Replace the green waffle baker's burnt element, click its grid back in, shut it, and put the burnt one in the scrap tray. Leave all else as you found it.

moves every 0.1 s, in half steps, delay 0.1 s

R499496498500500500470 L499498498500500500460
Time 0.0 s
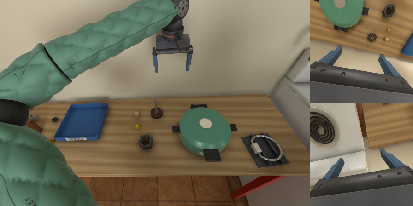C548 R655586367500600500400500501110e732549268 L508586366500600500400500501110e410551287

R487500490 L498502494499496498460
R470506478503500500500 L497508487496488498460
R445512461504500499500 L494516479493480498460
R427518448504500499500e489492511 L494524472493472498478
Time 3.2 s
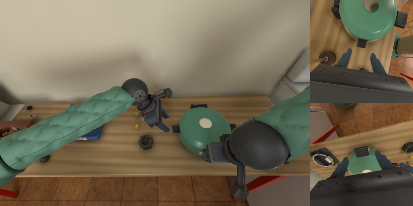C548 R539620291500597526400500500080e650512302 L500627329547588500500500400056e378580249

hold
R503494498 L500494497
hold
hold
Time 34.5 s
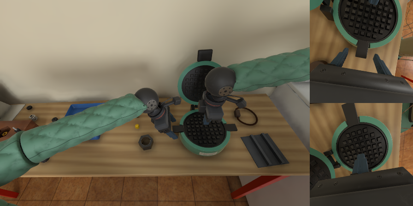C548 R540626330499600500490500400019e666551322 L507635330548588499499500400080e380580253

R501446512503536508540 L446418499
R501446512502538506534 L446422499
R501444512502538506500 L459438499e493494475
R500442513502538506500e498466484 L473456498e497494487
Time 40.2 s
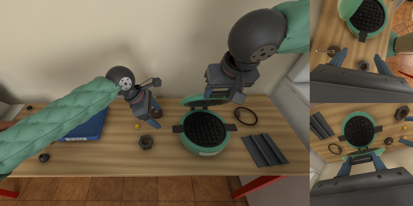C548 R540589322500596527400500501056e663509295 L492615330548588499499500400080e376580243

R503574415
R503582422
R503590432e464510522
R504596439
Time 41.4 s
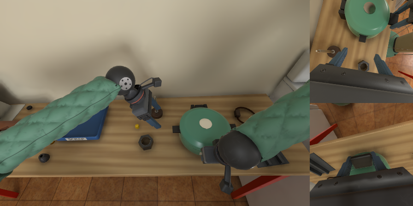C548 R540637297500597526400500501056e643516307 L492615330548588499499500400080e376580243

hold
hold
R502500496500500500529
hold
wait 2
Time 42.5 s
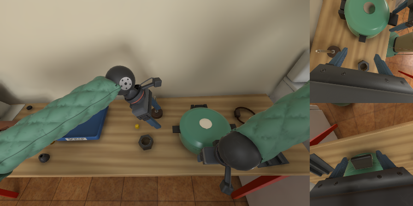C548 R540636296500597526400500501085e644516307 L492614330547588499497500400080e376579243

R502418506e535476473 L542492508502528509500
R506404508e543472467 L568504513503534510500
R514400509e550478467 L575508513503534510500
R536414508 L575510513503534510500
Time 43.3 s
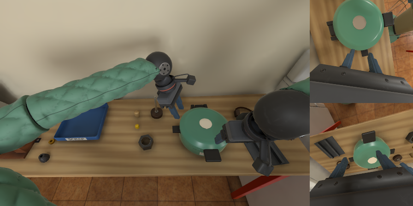C548 R555608300500597526400499501085e676511291 L517616335531594484452502412040e396563277

R597498509 L572508515506534508500e568476582
R583500507 L572508515506534508500e571480579
R564498504 L573508517506536508500e578484582
R536498500 L572508515506534508500e578486576
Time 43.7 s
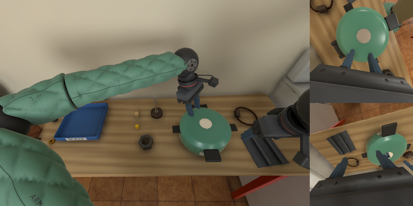C548 R574608302500597526400499501085e696518283 L533619339521596481431501428040e412557293

R514498499 L573510517508534507500e580490572
L573510517508534504500e578492566
L572508518508534504500
L573506517511534504500
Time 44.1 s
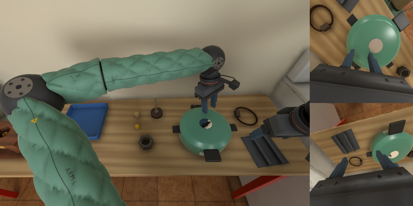C548 R578608302500597526400500501085e698518282 L549621343512598482414501448040e428554306

L575508518511536504500
L576508517510536503500e584502554
L573508520510534503500e578500546
L575508518510534503500e582502545
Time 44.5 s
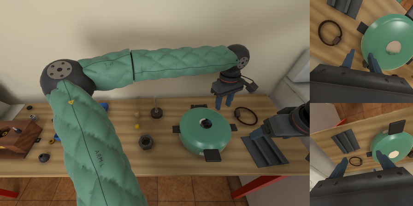C548 R578608302500597526400500501085e697518282 L565624347505599487404501473040e446553317

L573508520510534503500e580508542
L575508518511536501500e580510539
L572510518511534501500e578512536
L557518515510532507500e574510531
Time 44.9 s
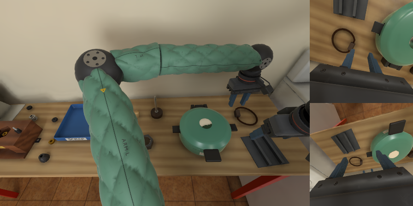C548 R578608302500597526400500501085e697518282 L582626351500600493400500499040e462553324

L539532511510530513500e571508526
L520536507509524515500e556508520
L510528503508516514500
L503514500506508508500
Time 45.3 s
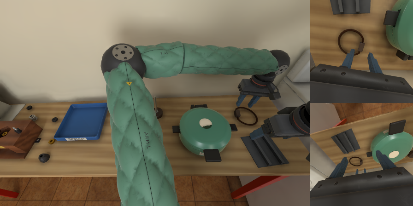C548 R578608302500597526400500501085e697518282 L590633353490600501402490519040e475553328

L500504500502504503500
hold
hold
hold
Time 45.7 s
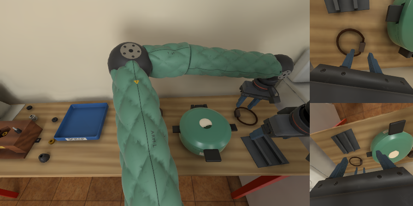C548 R578608302500597526400500501085e697518282 L590634354488599502403487521040e476553328

hold
L496498498
R494498499 L493498498
R493498498
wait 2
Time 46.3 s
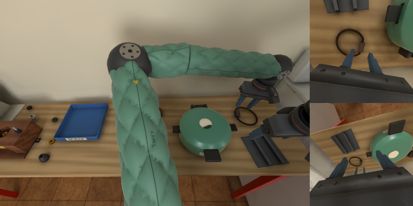C548 R577608302500597526400500501085e697518283 L589635354488599502403487521040e475553328

R499496498
L498498497
L496512498
L493528498
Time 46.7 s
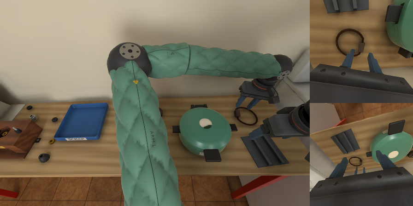C548 R577608302500597526400500501085e697518283 L589635354488599503403487521040e475554328

L493542498
L493544500
L494544499e503528510
L493538498e503522508
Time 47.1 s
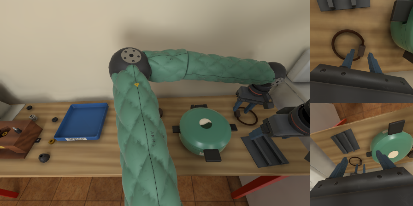C548 R577608302500597526400500501085e697518283 L588644354488599502403487521040e475559330

L495524496
hold
hold
L499496498502500499460
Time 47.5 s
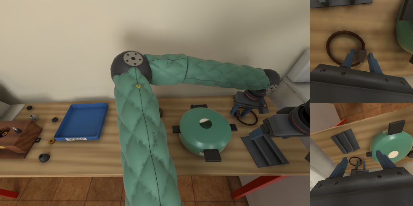C548 R577608302500597526400500501085e697518283 L588649354488599502403487521040e475560330

hold
L497498500500500500500
hold
L499496498
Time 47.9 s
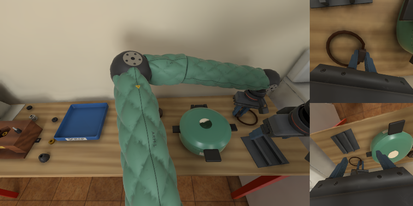C548 R577608302500597526400500501085e697518283 L588649354488599503403488521019e475560330

L500482497
L503462498
L508434497499500496500
L512408496498500491500e490478490
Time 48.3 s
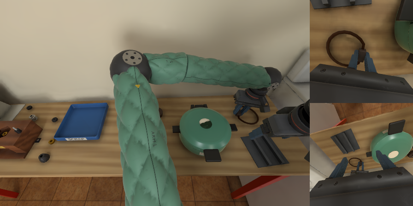C548 R577608302500597526400500501085e697518283 L588644354488599503403488521019e474557329

L514394495499500488500e487472487
L514388492497500487500e488468484
L500396477496500488500e475472481
L480412460497500490500
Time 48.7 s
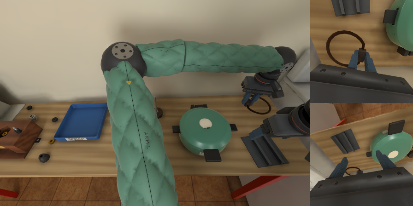C548 R577608302500597526400500501085e697518283 L591622352496600501402496521019e470549324

L451444442
L426476433
L406494446e409506464
L394498468e403512459
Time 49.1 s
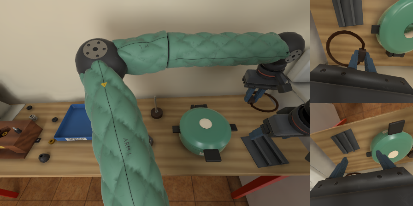C548 R577608302500597526400500501085e697518283 L579612341500600500402500522019e453547317

L388498485e399522457
L387498494e402528454
L388498498e404530450
L388498498e409530447
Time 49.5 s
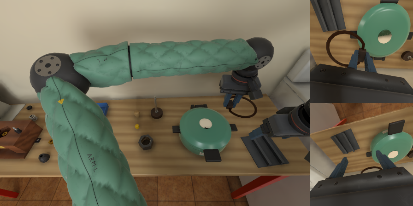C548 R577608302500597526400500501085e697518283 L556612338500600500402500522019e431551306

L388498498e411532443
L389498497e417534440
L388498498e419536436
L389496500e424534434
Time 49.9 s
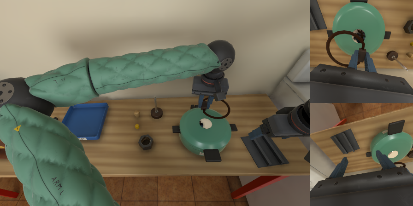C548 R577608302500597526400500501085e697518283 L531612339500600500402500522019e411557292

L390498498e429538434
L390498498e432538431
L392496500e439536431
L390496504e442540431
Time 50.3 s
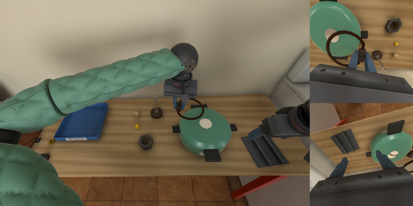C548 R577608302500597526400500501085e697518283 L507612339500600500402501522019e395564276

L389496507e450540435
L393496509e458532439
L391496513e462534441
L391496513e467532444
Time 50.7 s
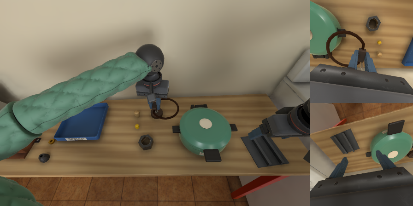C548 R577608302500597526400500501085e697518283 L483612341501600500402501522019e385572261

L391496513e470532448
L393496512e474528449
L391496513
L391496513
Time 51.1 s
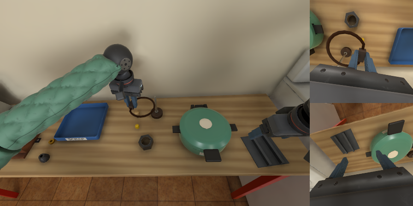C548 R577608302500597526400500501085e697519283 L459613345501600500402501522019e378579248

L394496513
L391496513
L393496512e490514470
L391496513
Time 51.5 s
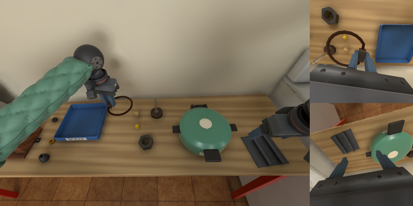C548 R577608302500597526400500501085e698519283 L435613348501600500402501522019e375584239

L394494513
L390496514
L391498513
L391504513
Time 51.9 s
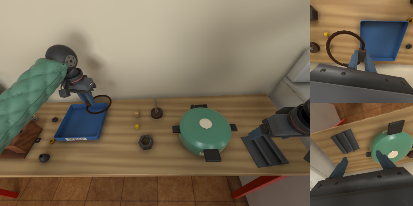C548 R577608302500597526400500501085e698519283 L411613352501600500402501522019e373588235

L403526511502500506500e498508494
L413550511503500510500e498510494
L429572509503500513500e498512494
L445586507504500515500
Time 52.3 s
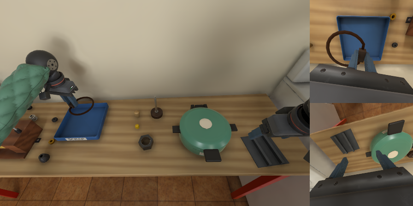C548 R577608302500597526400500501085e698519283 L390621355496600501402496522019e372590232

L461576505504500512500
L477556503504500509500
L490528500502500506500
L499506498
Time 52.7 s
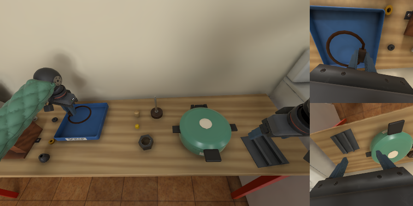C548 R577608302500597526400500501085e698519282 L382636356488599503403488521019e371593229

hold
hold
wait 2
L504496499
L506494501
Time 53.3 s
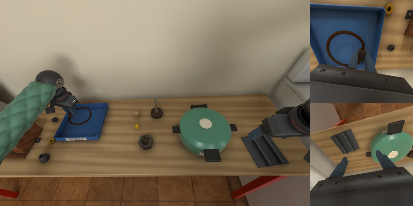C548 R577608302500597526400500501085e698519283 L382637356488599503403488521019e371593230

hold
L503494498
hold
hold
L503496485
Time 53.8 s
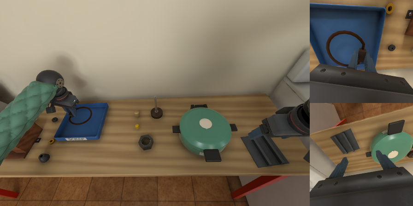C548 R577608302500597526400500501085e698519283 L382637356488599503403488521019e371593230

L504500469
L506508452
L504518446
L505530461
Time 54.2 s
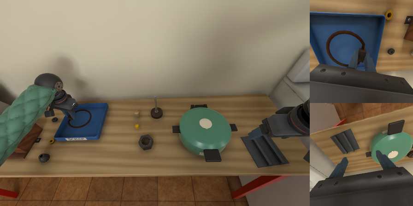C548 R577608302500597526400500501085e698519283 L383638349488599503403487521019e370597221

L505536484
L504534495
L500526497
L500512497
